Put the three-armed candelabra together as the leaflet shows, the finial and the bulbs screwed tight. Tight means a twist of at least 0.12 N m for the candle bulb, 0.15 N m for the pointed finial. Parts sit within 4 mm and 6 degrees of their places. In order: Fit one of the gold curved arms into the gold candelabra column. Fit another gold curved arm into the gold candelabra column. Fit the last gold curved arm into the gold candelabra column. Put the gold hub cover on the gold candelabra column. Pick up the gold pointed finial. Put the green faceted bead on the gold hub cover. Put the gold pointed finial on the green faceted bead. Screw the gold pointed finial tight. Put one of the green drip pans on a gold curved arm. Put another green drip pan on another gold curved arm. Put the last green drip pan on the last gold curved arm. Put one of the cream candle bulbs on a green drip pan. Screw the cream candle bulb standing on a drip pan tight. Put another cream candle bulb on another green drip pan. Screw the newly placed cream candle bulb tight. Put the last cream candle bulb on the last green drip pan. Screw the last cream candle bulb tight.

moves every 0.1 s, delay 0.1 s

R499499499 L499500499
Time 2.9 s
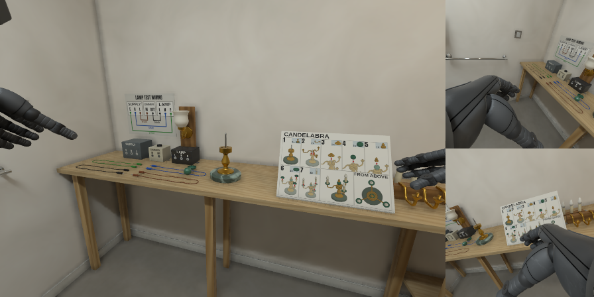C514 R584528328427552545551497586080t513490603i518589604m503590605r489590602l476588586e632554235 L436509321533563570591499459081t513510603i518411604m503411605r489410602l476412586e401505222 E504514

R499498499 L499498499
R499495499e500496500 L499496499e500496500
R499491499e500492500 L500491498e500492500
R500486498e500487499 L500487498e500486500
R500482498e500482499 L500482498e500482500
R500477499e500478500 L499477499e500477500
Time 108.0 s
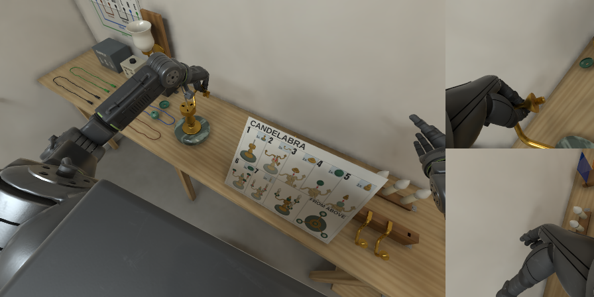C557 R619584324489504599586551507080t513490603i518589604m503590605r490590602l476588586e607601211 L485613388505597525432521430000t514462602i521461605m505464602r492464547l482465543e417591307 E526557

L528499493500504499500 B502507515
L530499492500504500500 B502508517
L533499491500505500500 B503509518
L535499490500505500500 B503509518
L537498490501505499500 B503509519
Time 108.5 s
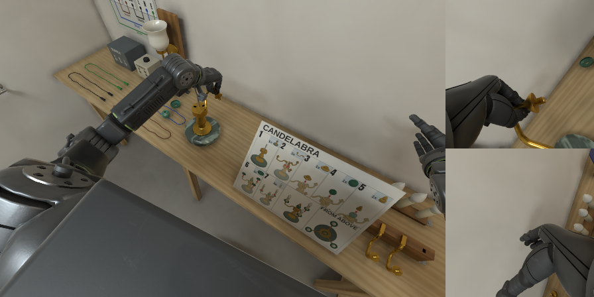C557 R619584324490503599586551507080t513490603i518589604m503590605r490590602l476588586e607601211 L496613386506597524428521434000t514462602i521461605m505465602r492464547l482465543e424594310 E526557

L540499488500505499500 B503510521
L541498487500506500500 B503511522
L542499485500506500500 B503511522
L543498485500506500500 B503511523
L544499483500506500500 B504511524
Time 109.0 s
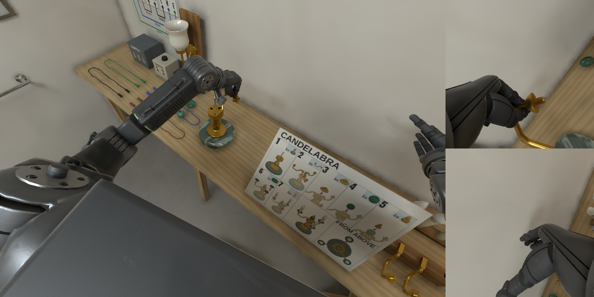C557 R619584324490504599586551507080t513490603i518589604m503590605r490590602l476588586e606601211 L513613381508597524423521440000t514462602i521461605m505465602r492464547l482465543e434597313 E526557

L545499482500507500500 B504512524
L546499481500507499500 B504512524
L546498480500507499500 B503512525
L545498479500507499500 B503512525
L545498477500507500500 B504512525
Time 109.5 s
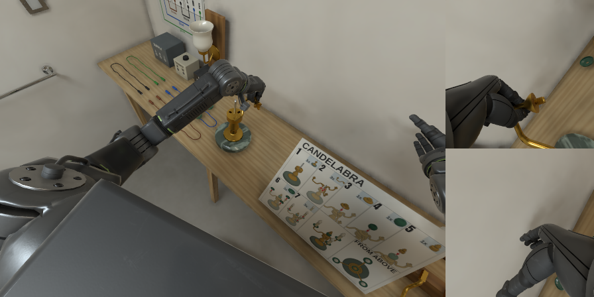C557 R619584324490504599586551507080t513490603i518589604m503590605r490590602l476588586e606601210 L531613375510597523418521447000t514462602i521461605m505465602r492464547l482465543e447598315 E526557

L545498477500507500500 B504512525
L545499477500506500500 B504512525
L544499476501506500500 B504512525
L542498475501506500500 B504512524
L541498474500507500500 B503512524
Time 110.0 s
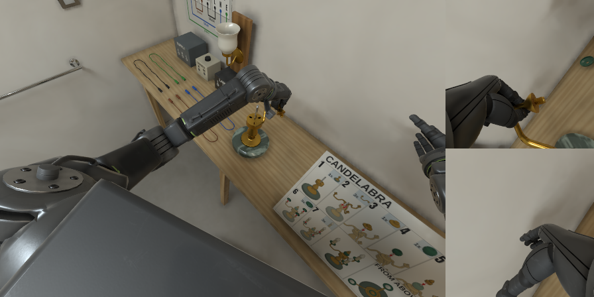C557 R619584324490504599586551507080t513490603i518589604m503590605r490590602l476588586e606601210 L550613366512597522414521454000t514462602i521461605m505465602r492464547l482465543e460599315 E526557

L539498474500507499500 B503511523
L538498475500506499500 B503511523
L537499475500506499500 B503511522
L535499475500506500500 B503510521
L532498476500506500500 B503509520
